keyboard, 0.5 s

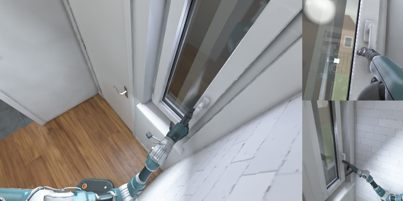R 219 690 318, 34 42 84, 60 -79 16, 96, tips 15 -12 123, 34 135 105, 29 148 103, -10 36 101, -20 39 94. Camera 2050, 8 85 52, 100 -9 0

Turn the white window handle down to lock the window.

> a64 f2 w29 q5 middle -9 2 -1
